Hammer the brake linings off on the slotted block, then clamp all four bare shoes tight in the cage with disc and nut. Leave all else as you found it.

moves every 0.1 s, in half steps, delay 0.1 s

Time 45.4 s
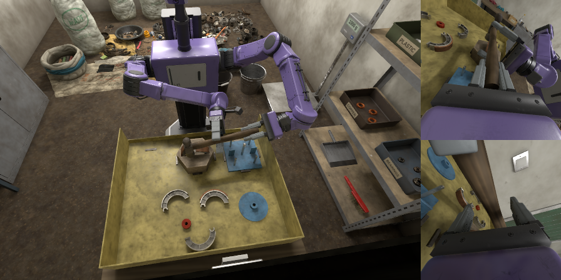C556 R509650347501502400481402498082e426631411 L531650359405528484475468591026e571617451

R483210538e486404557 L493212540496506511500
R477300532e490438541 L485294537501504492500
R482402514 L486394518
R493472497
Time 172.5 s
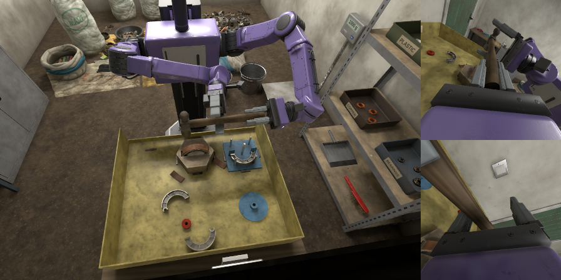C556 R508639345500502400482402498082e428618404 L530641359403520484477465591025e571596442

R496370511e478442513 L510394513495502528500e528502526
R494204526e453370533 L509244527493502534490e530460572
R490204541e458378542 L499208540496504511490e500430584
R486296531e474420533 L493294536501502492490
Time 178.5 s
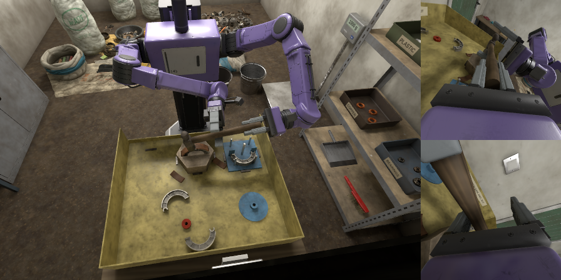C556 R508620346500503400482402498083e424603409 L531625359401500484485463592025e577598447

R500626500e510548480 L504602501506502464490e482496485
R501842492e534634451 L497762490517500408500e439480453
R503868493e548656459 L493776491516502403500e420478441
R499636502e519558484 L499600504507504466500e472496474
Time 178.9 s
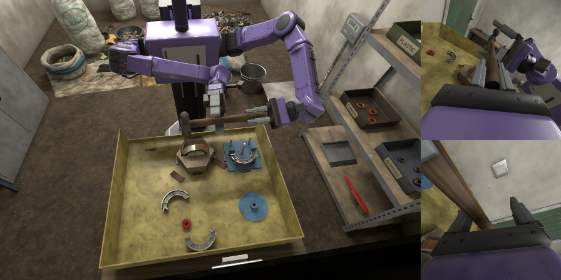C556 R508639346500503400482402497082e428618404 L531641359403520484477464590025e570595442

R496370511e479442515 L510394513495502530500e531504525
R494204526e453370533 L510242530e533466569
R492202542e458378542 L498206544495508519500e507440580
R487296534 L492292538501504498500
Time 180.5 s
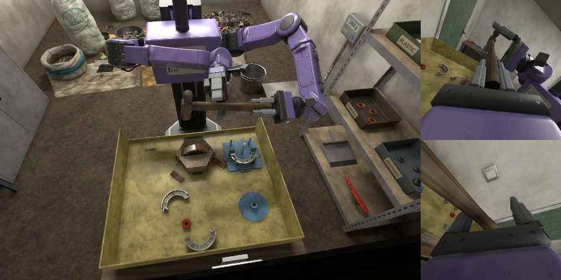C556 R508629347500502400482402498082e426610406 L533633360402511484481461590025e574596446

R498640506e521560485 L496602500507504466500e470496473
R500368506e479440515 L511398504494504538500e537518521
R502156505e456356541 L513240510485506589490e569522548
R501134515e468362554 L507212516481504598490e564524546
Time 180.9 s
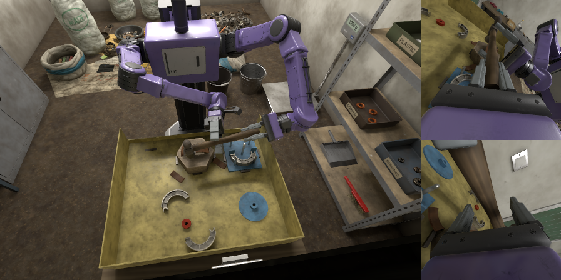C556 R508637346500503400482402497083e426610406 L532639358403516484479461589025e575597445

R496346509e487444523 L505386515493504540490e528514517
R500628500e512546481 L501600503507502464500e482494485
R502846490e536634452 L498758489516498410500e438478455
R504870491e550658459 L494772489516502403500e418478440
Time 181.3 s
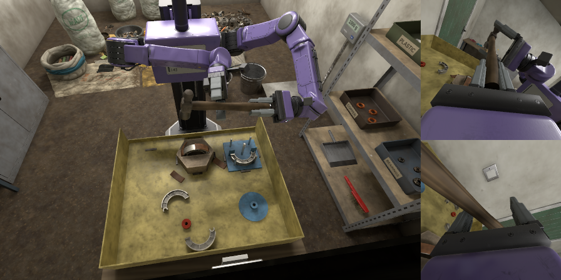C556 R508620348500502400482402498082e426610406 L533627361401503484484461591025e574596446

R499636502e519560484 L497598503504506467500e472498474
R498362510e479438515 L508394512494504538500e538516523
R499152508e455354543 L510238513486504587490e568520552
R501134513e468362554 L508214514482504596490e561524547
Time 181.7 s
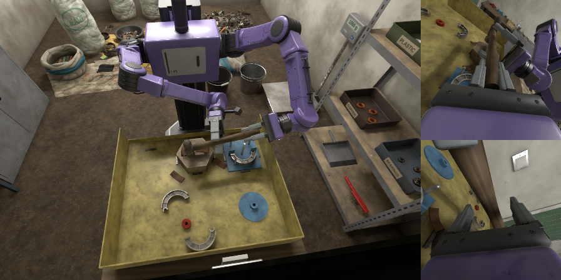C556 R508637346500503400482402497083e426609406 L532639358403516484479461589025e575597445

R498346506e487444523 L506388511493504540490e528514517
R500626500e510546480 L504600501507502466500e482496485
R501844492e534632451 L497758490516498410500e438478455
R501870492e551658458 L493772491516502403500e416478439
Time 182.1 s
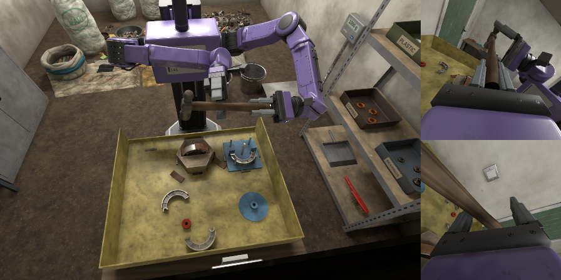C556 R508620348500503400482402497082e426610406 L533626360401502484485461591025e574597445

R499636502e521560485 L497600503505504465500
R499362508e479438515 L509394510494502538500
R501154509e455354543 L510238513486502587500
R499134513e467360556 L508212514480504600500
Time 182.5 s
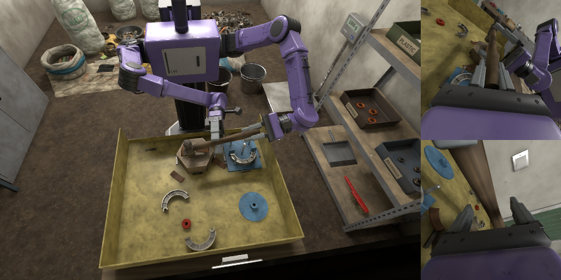C556 R508629347500503400482402497083e426609406 L532632359402510485482460590025e574596445

R498348506e487446523 L506388511491502544500
R501626498e510546480 L507602498506500464500
R501842492e532632450 L497760490517498408500
R500868494e551656458 L492772493516502403500
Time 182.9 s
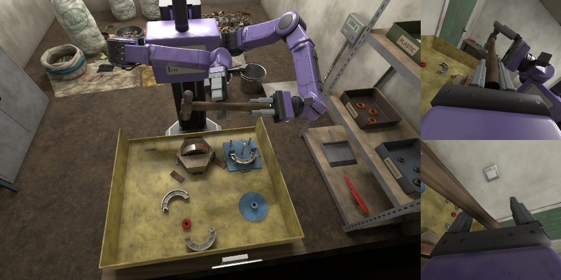C556 R508620348500503400482402497082e427610406 L533626360401503484484461591025e574596445

R497636501e519560484 L497600503507504466500
R499362508e479440515 L511394511494502538500
R501154509e455356543 L512238513485506589490
R501134513e467362556 L509214514481504598490
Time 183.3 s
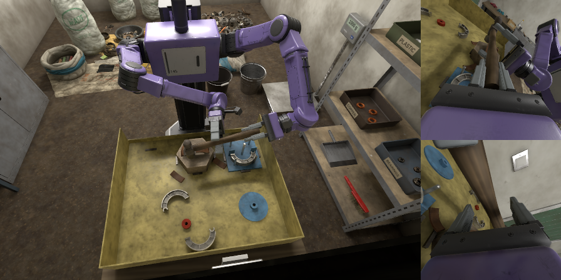C556 R508637346500503400481402497083e426609406 L532639358403516484478461589025e575596446

R499348508e487444523 L506388511493504540490
R500626500e512544481 L502602501507502466500
R501844492e536630452 L497760490516498410500
R501868492e551658458 L493774491516502403500
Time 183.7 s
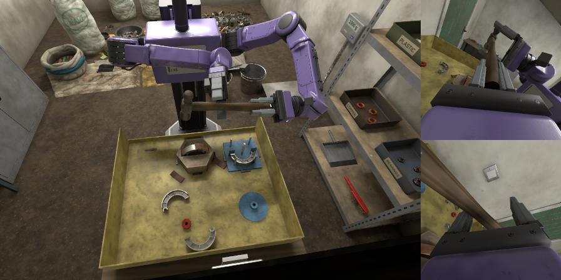C556 R508620348500502400482402498082e427610406 L533626361401503484484461591025e574596446

R499636502e519560484 L499598502505506465500
R499362508e477440515 L510394508494504538500
R501154509e455354543 L510238513485504589500
R501134513e467362556 L507212516482504602500
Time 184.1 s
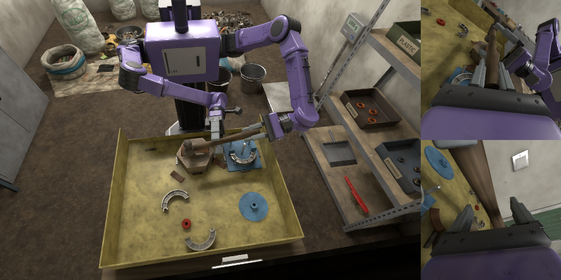C556 R508637346500503400482402497083e427609407 L532639358403518484478461589025e574596445

R500346506e487444523 L508388512493502545500
R501628498e510546480 L506600500507500466500
R501844492e534632451 L498758489516498410500
R501868492e550654459 L493772491516502403500
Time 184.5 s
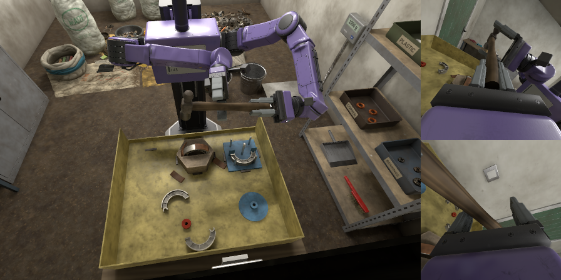C556 R509620348500502400482402498082e427610407 L533627361401503484484461591025e574596446

R497636501e519560484 L497598503505506465500
R496370511e478442513 L510396513495502530500
R491204524e445370532 L506246528493504536500
R482204540e448378540 L493208540495504517500
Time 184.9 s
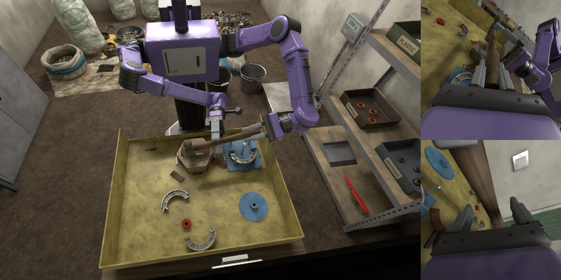C556 R508637346500502400481402498083e427610406 L533639359403521485477461589025e573594446

R479298533 L487290534499502497500
R482402512 L487392516
R493472497
hold
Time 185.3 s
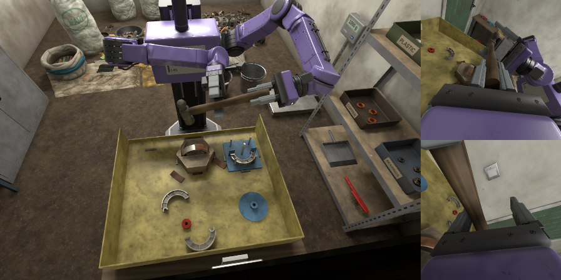C556 R506605352501503400481402497082e422600410 L530607364403521486479462590025e571586454

hold
hold
R497468497 L503486497494500528500
R501444487e505488508 L508484486488500553500
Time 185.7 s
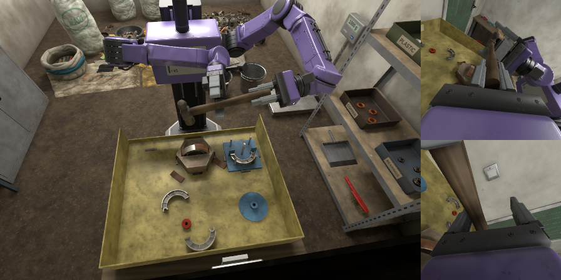C556 R506605352501503400481402497082e422599411 L531607364403520486479462590025e571587454

R510426480e510486513 L513484477484500573500
R515450482 L514506480485500565500
R513586490e511532483 L507598488494500510500e510542468
R503744497e519586458 L500706496506500446500e473506459
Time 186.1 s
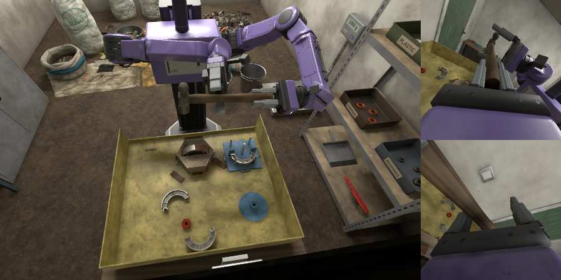C556 R508596348500503400482402497083e424599411 L533606360403481486494464593025e579598449

R500872500e539642444 L491790496516500399500e429478445
R501868503e553658458 L488780498516502399500e413476436
R500640506e521560485 L497604501504502467500e472496474
R500368506e477440515 L513398505493500540500e538514523
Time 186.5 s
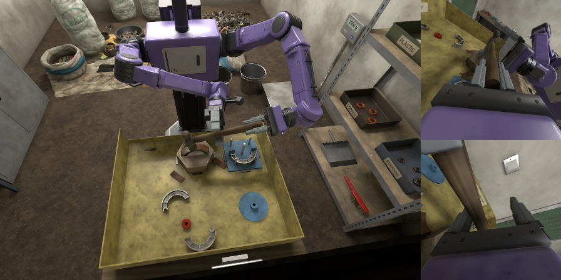C556 R508652347500502400482402498082e430620404 L531650359406531486476465591026e568596440

R502158507e454356542 L512240509485500589500e571518555
R501136515e466364555 L505210515482502600500e567526550
R498346510e487446523 L506386513492504542500e531518519
R501626498e510546480 L504602500506500464500e482492486
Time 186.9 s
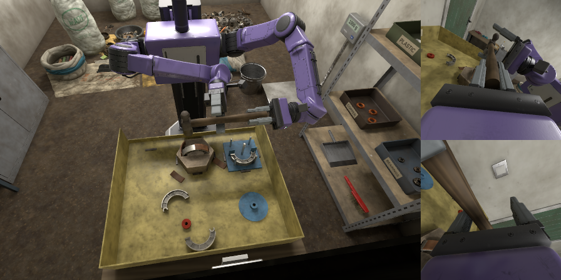C556 R508605349500503400482402497083e424600411 L532613361402485486492465593025e578599448

R502844490e537632450 L498758489515498407500e436476456
R500870489e553656458 L493772491516502403500e416478439
R497638501e521560485 L497598503507504466500e472498474
R498362510e477438515 L509394510494502538500e539516522
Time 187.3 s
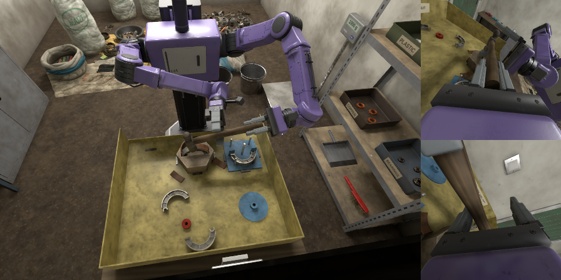C556 R508653347500502400482402498082e430620404 L531650358406530485474466590026e568595441

R501152509e454356542 L512240513486504587500e570520551
R501134513e466362555 L508212514480504602500e566526545
R498348506e484444524 L507390509493502545500e530518516
R501628498e510546480 L505604498506498464500e482494486
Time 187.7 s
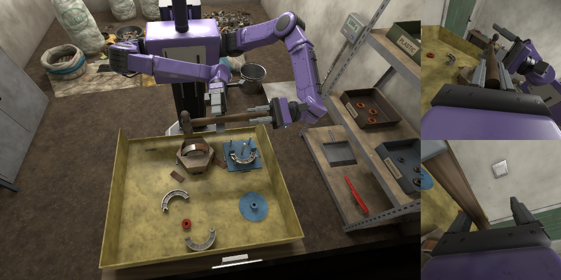C556 R508605349500503400482402497083e424600411 L532613361402485487493465593025e578598448

R501842492e536632452 L498760489517498408500e436478456
R500866494e553656458 L492772493516502403500e416478439
R497634501e521558485 L499600504507504466500e470496473
R499362508e477438515 L511396511494502538500e538514523
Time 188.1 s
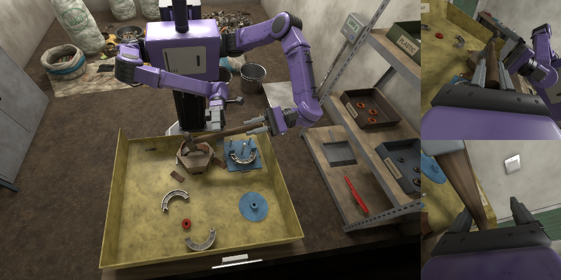C556 R508654347500502400482402498082e430620404 L531651358406529486475465590026e568596441

R501154509e454356542 L511240511486502587490e570518553
R501134513e466362555 L508214514482504596490e565522549
R497348507e484446524 L506390511494502538490e528512515
R500628500e510546480 L504602500506500464500e482494485
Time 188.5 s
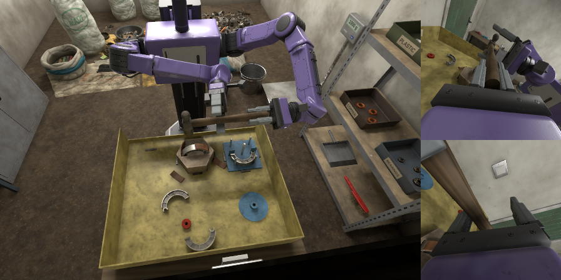C556 R508605348500502400482402498083e424599411 L533614361402486486492465593025e578598448

R501844492e537632450 L497758490516498410500e436480454
R501866492e553656458 L493772491516502403500e417480438
R499636502e521558485 L497600501505506465500e470498473
R499362508e477438515 L509394510494502538500e539516522
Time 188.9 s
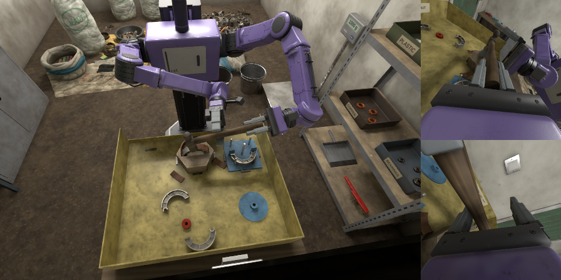C556 R508653347500502400482402498082e431620404 L531650358406529485475466591026e568595441

R501152509e453356544 L512238513486506587500e570522551
R499134513e466362555 L507210516482506602500e568528546
R496346509e484444524 L506388513493504546500e532520517
R498626499e510546480 L504600500507500466500e484494487
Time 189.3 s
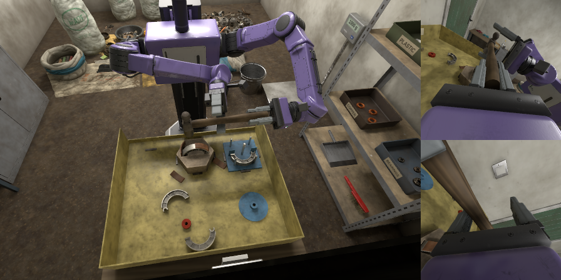C556 R508605349500503400482402497083e424599411 L533614361402486487492465593025e578598448

R502842490e537632450 L497758490517498408500e438478456
R501866492e553656456 L493772491516502403500e416478439
R499636502e521558485 L499600504505504465500
R499362508e476438517 L512394509492502538500
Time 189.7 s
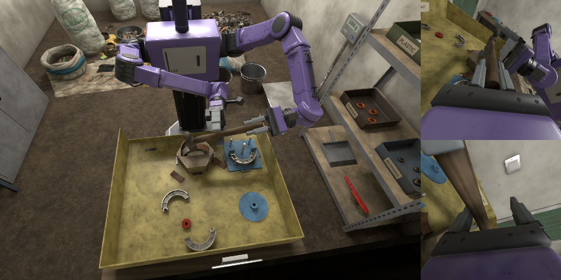C556 R508653347500502400482402498082e431620404 L532651358406531485474465590025e568595441

R501152509e453356544 L509232510483502594500
R499128514e466362555 L504210517481504604500
R501350509e485446522 L505388508492500542500
R500626500e512546479 L505600498506498464500
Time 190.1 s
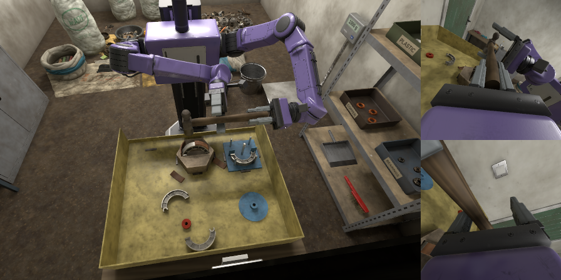C556 R508605349500503400482402497083e425599411 L533614361402485487492465593025e578598448

R501842492e539632451 L498758489517498408500
R500866494e553654458 L493772491516502403500
R499638502e521558485 L499600502507504466500
R496370511e477440515 L506390517496506533500
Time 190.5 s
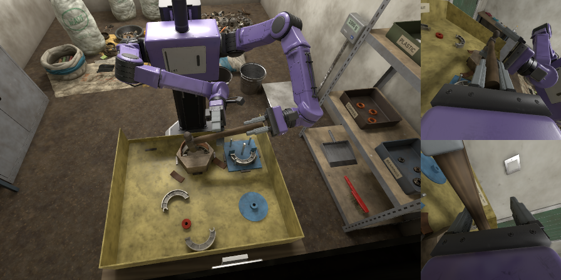C556 R509653347500502400482402498082e431620404 L532651358406532485474466590025e568595441

R491204524e446370535 L505246526493502540500
R482200540e447376542 L490208543495504519500
R482300536e466422532 L485294537499502497500
R485400516 L487392516
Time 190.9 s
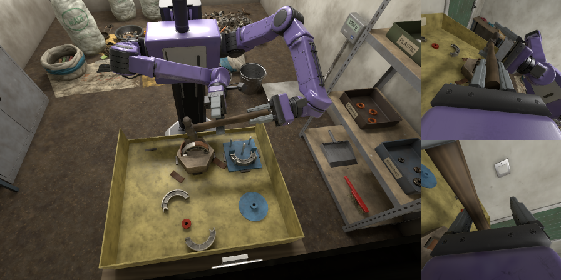C556 R507612352500503400482402497082e423600410 L532614363403518486480465592025e570586453

L498470499502500501500
hold
hold
R498514512 L499514514
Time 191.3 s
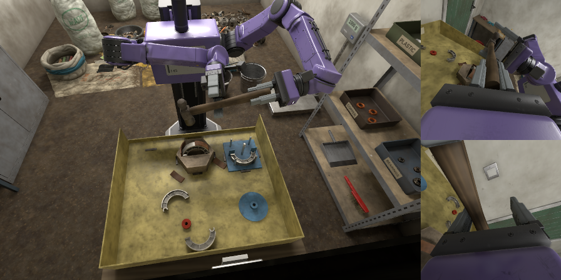C556 R507606352501503400482402497082e422599411 L532607363403520486479465591025e570585454

R492536521 L491536522501500503500
R494568528e502518490 L493566529504500501500
R498586533e507526488 L497586535505500504500
R500596539e512530485 L499598540505500504500
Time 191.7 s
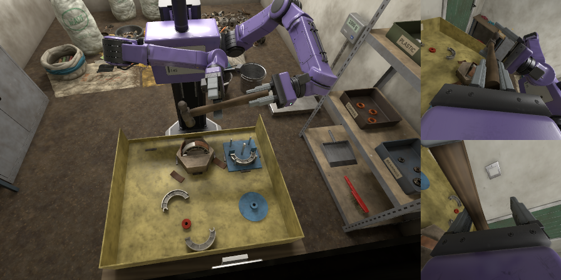C556 R506616356501502400481402497082e422601409 L531616367403521485478463591025e571585456

R499596540e516530487 L499596542505502504500
R498586532e517528489 L498586533503502503500
R498580521e518528492 L498580521
R499574508e516528491 L498574510
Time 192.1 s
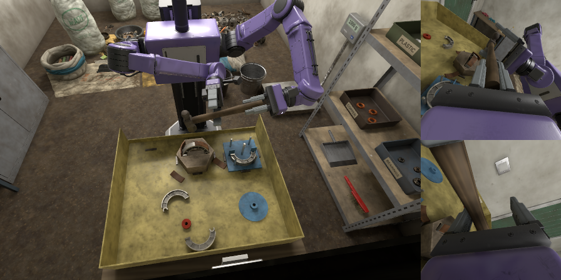C556 R506630361501502400482402498082e425606407 L530631373403520485478462590025e573586457

R500568500e516528491 L499568502
R501550492e511522494 L500550494
R502532484e506516496 L501532486
R501514475e503510497 L502514477
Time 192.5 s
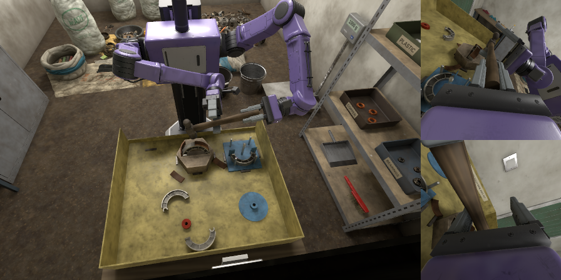C556 R506641361501502400481402498082e428611406 L531642372403520485478461590025e574590452

R503502471e501504498 L502502473
R502490473e498498499 L503490475
R501478481e495492502 L503478482
R500460494e492484505 L500462496
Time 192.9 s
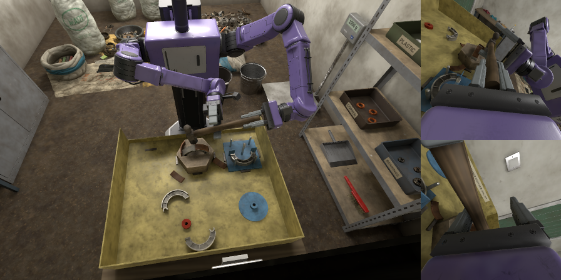C556 R506642356500503400482402497082e427611406 L531643368403520485478461590025e573592449

R499444504e489478506 L500444506
R497430507e486472508 L499430508
R497424503e486468509 L498424506
R498412493e482466512 L498412495497502501500
